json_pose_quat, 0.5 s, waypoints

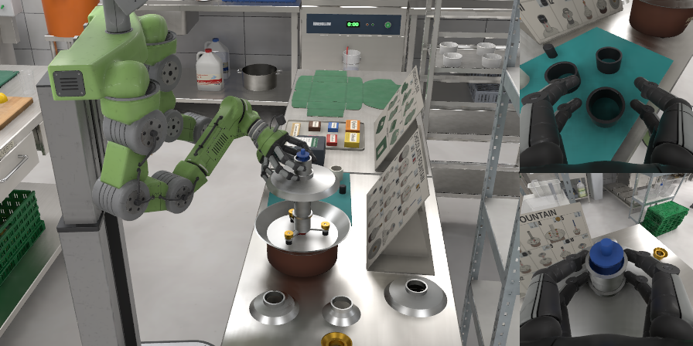R 493 -28 307, 74 -49 -47, -55 -83 0, 42, tips 18 -29 147, 18 29 147, -18 33 147, -18 -33 147. L 462 371 52, 47 -73 -50, -84 -54 0, 75, tips 19 46 147, 18 -45 147, -18 -45 147, -18 45 147. Base. Camera 365 -1576 1149, 0 87 -48, 100 -2 -3
{"right": {"position": [0.493, -0.028, 0.307], "rotation": [0.150, 0.820, -0.246, 0.494], "gripper": 0.042, "thumb": [0.018, -0.029, 0.147], "index": [0.018, 0.029, 0.147], "middle": [-0.018, 0.033, 0.147], "ring": [-0.018, -0.033, 0.147]}, "left": {"position": [0.462, 0.371, 0.052], "rotation": [0.241, 0.759, -0.416, 0.439], "gripper": 0.075, "thumb": [0.019, 0.046, 0.147], "index": [0.018, -0.045, 0.147], "middle": [-0.018, -0.045, 0.147], "ring": [-0.018, 0.045, 0.147]}, "base": [0.000, 0.000, 0.000]}

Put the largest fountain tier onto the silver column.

{"right": {"position": [0.493, -0.028, 0.223], "rotation": [0.149, 0.821, -0.246, 0.493], "middle": [-0.018, -0.007, 0.131], "ring": [-0.018, 0.007, 0.132]}, "left": {"position": [0.462, 0.371, 0.049], "rotation": [0.239, 0.760, -0.416, 0.439], "index": [0.018, -0.046, 0.147], "ring": [-0.018, 0.046, 0.147]}}
